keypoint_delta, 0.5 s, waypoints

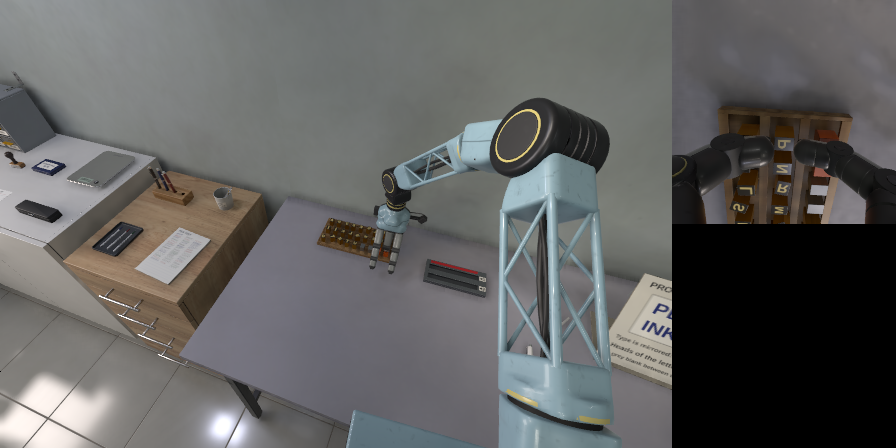R 185 862 734, 0 100 1, -30 1 -95, 16, tips 0 -21 157, 30 125 157, 0 19 160, -30 125 157. Camera 1645, 0 72 69, 100 0 0

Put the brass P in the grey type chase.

R500500500495501484505500515t500505500i500500500m500495500r500500500
